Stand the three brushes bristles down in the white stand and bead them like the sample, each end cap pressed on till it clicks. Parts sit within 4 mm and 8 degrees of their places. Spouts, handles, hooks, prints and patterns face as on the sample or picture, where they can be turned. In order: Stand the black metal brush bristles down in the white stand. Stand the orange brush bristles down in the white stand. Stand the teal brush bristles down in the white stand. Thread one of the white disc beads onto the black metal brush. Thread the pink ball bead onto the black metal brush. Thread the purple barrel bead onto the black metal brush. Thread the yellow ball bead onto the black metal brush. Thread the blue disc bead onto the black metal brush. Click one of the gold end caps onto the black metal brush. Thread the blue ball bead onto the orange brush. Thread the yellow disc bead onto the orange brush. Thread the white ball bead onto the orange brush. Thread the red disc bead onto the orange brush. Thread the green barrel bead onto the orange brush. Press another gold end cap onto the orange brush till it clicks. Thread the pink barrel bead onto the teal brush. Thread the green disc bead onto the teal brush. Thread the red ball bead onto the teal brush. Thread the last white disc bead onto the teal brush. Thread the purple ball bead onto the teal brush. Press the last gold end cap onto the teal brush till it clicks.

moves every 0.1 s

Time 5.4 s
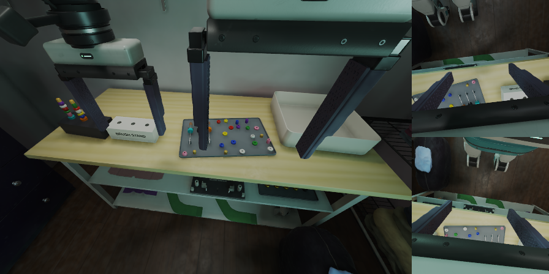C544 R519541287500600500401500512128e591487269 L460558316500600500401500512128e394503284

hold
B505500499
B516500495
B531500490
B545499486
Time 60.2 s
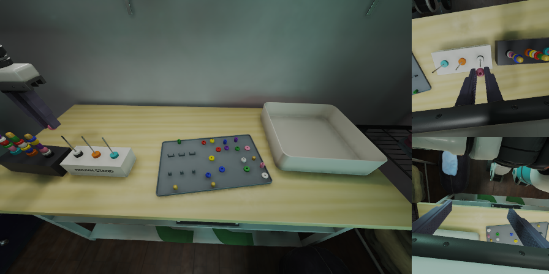C544 R575542255500600500401500512128e633510223 L384575341500600500400500504018e373525268

hold
L500501500
L500506500
L501513500
L500517500
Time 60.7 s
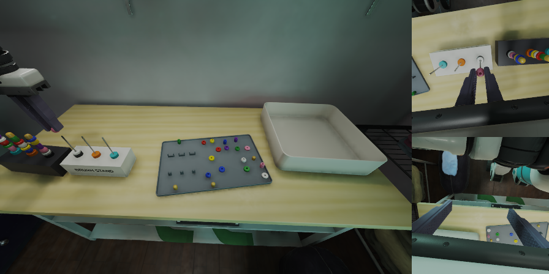C544 R575542255500600500401500512128e633510223 L384579341500600500400500504018e373526268

L500517500
L500514500
L500514500
L500520500
L500528500
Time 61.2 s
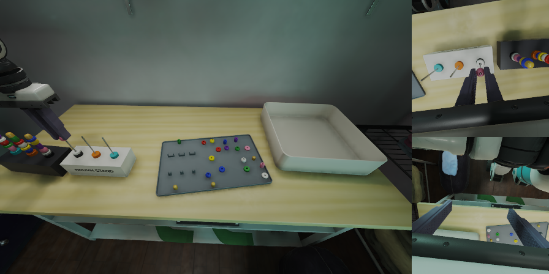C544 R575542255500600500401500512128e633510223 L384587341500600500400500504018e372529267

L500532500
L500531500
L500523500
L500514500500500500511
L500506500
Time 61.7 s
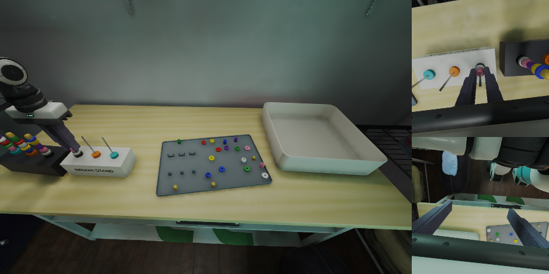C544 R575541255500600500401500512128e633510223 L384601341500600500400500504018e371533267

hold
hold
hold
hold
L500492500
L500481500e500494498
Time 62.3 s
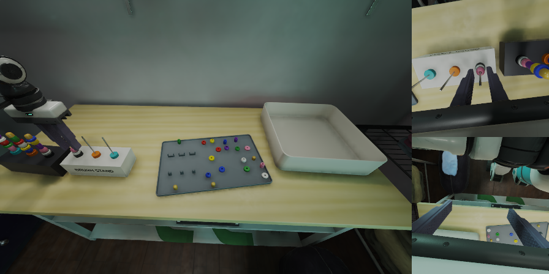C544 R575541255500600500401500512128e633510223 L384600341500600500400500504029e371533267

L500467500e501489499
L501456501
L507452502500501500500
L516457503501501500500
L532475507502503499500
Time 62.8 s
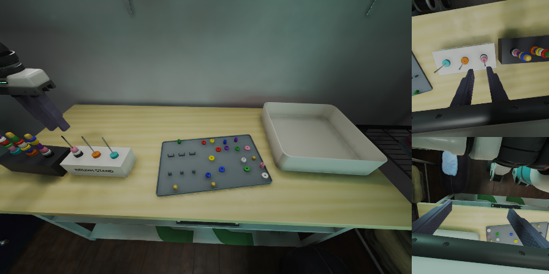C544 R575542255500600500401500512128e633510223 L389577342500600502400500505029e373526269

L546493511503505499496
L552504512503506499500e510493515
L553509512503506498500e511494516
L552511512503506498500e512497517
L551513511504507498500e512499517
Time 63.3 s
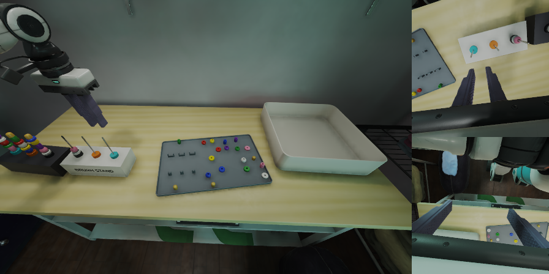C544 R575541255500600500401500512128e633510223 L415579347502600506401501516025e379523277

L551515511504507498500e513500517
L551516511504506498500e516501520
L550516511504506498500e518499520
L550515512504506498500
L550515512504506498500
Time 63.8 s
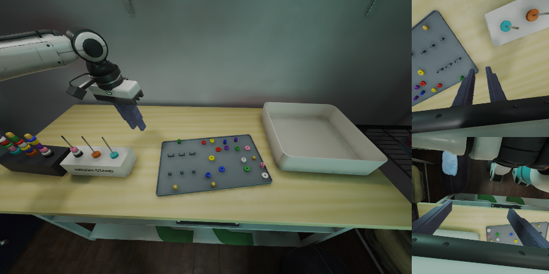C544 R575541255500600500401500512128e633510223 L446589354507599513404503529025e389523288

L551515511504507498500
L550515511503506498500
L550515512504506498500
L551516512504506498500e532502520
L551516511504506498500
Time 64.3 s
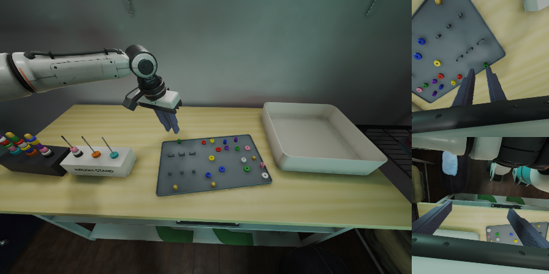C544 R575541255500600500401500512128e633510223 L471597359511598518408503539025e405525300

L550514511504506498500
L550515511504507499500
L550515511504507499500
L551515511504506498500
L551515511504506498500e539510508
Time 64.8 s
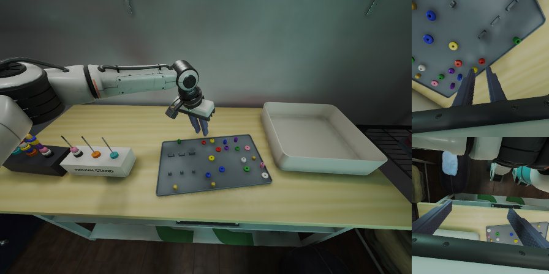C544 R575541255500600500401500512128e633510223 L502606365516596523414502551025e426531309

L550515512505506498500e543510507
L550515512505506498500e544512504
L550515511504506498500e546515501
L549515511504506499500e548515496
L546514511504506499500
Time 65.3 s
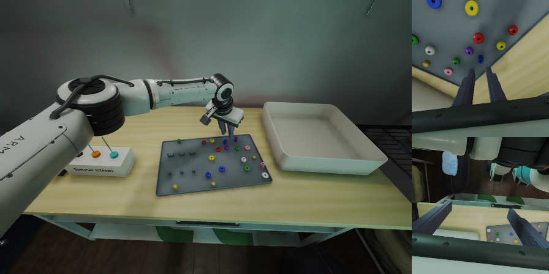C544 R575541255500600500401500512128e633509223 L530614371522594527421501561025e452538309

L535510508503504499500
L522506505502503499500
L509503504502501499500
L502501502
hold
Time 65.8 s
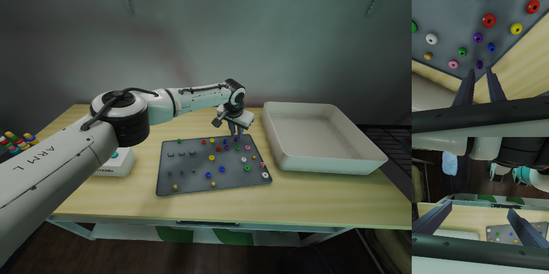C544 R575541255500600500401500512128e633509223 L538616373524593529423500564025e464542306

hold
L500503501
L500508500
L500513500
L500516500
